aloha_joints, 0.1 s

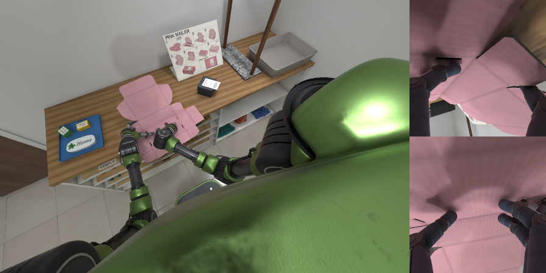R joints -35 6 91 -50 -83 -44, 585 -15 822, 68 16 -71, -13 99 10, 60, tips 0 -39 145, 12 38 147, -12 37 147. L joints -6 0 93 -11 -22 -125, 645 114 835, 57 -46 -68, 80 50 33, 105, tips 0 68 145, 12 -32 146, -12 -75 146. Torso joints 609. Base. Camera 81 -30 1594, 38 -21 -90, -48 -87 0
[-0.106, 0.007, 1.629, -0.194, -0.386, -2.179, 0.83, 0.000, 0.068, 0.145, 0.012, -0.032, 0.146, -0.012, -0.075, 0.146, -0.608, 0.102, 1.594, -0.881, -1.444, -0.767, 0.47, 0.000, -0.039, 0.145, 0.012, 0.038, 0.147, -0.012, 0.037, 0.147, 0.609, 0.000, 0.000, 0.000]

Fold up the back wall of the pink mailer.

[-0.109, 0.009, 1.609, -0.236, -0.361, -2.153, 0.64, 0.000, 0.053, 0.146, 0.012, -0.026, 0.150, -0.012, -0.073, 0.148, -0.599, 0.103, 1.573, -0.860, -1.421, -0.760, 0.45, 0.000, -0.037, 0.146, 0.012, 0.037, 0.147, -0.012, 0.037, 0.147, 0.608, 0.000, 0.000, 0.000]
